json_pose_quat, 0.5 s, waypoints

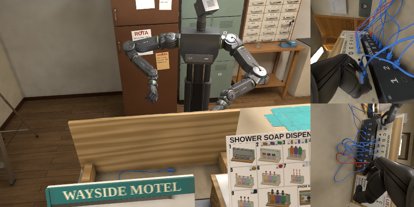R 473 -302 184, 56 -47 -68, 64 77 0, 16, tips 14 19 91, 14 59 91, 5 36 62, -8 34 56, -18 33 50. L 676 113 199, 72 12 -69, -33 93 -18, 4, tips 20 -26 91, 15 -49 92, 6 -37 53, -8 -36 47, -19 -35 43. Base. Camera 1737 30 1019, -82 -19 -54, -20 98 -4
{"right": {"position": [0.473, -0.302, 0.184], "rotation": [0.374, 0.312, 0.863, -0.136], "gripper": 0.016, "thumb": [0.014, 0.019, 0.091], "index": [0.014, 0.059, 0.091], "middle": [0.005, 0.036, 0.062], "ring": [-0.008, 0.034, 0.056], "little": [-0.018, 0.033, 0.050]}, "left": {"position": [0.676, 0.113, 0.199], "rotation": [0.395, -0.189, 0.899, -0.018], "gripper": 0.004, "thumb": [0.020, -0.026, 0.091], "index": [0.015, -0.049, 0.092], "middle": [0.006, -0.037, 0.053], "ring": [-0.008, -0.036, 0.047], "little": [-0.019, -0.035, 0.043]}, "base": [0.000, 0.000, 0.000]}

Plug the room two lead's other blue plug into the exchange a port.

{"right": {"position": [0.473, -0.301, 0.184], "thumb": [0.014, 0.018, 0.091], "middle": [0.005, 0.036, 0.063]}, "left": {"position": [0.666, 0.113, 0.198], "rotation": [0.394, -0.190, 0.899, -0.017], "gripper": 0.000, "thumb": [0.016, -0.039, 0.085], "index": [0.018, -0.036, 0.084], "middle": [0.006, -0.038, 0.052], "ring": [-0.008, -0.036, 0.046], "little": [-0.019, -0.035, 0.042]}}
